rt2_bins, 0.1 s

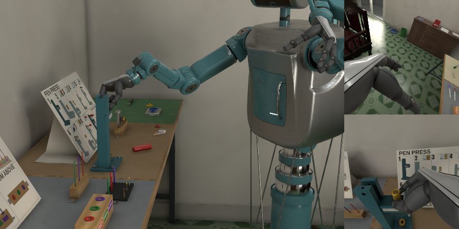R 723 -155 214, 49 51 -71, 68 -73 -5, 7, tips 15 27 124, 17 60 125, 6 38 74. L 347 427 441, 78 -1 -62, 25 -91 33, 96, tips 15 12 123, 21 -106 124, 4 -106 125. Base. Camera 1232 1482 628, -41 -88 -25, -91 42 0

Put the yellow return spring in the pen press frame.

0 128 128 128 128 128 128 187 128 126 128 128 131 128 128 129 128 128 128 128 128 128 128 0 128 128 128 128 128 128 128 128 128 128 128 128
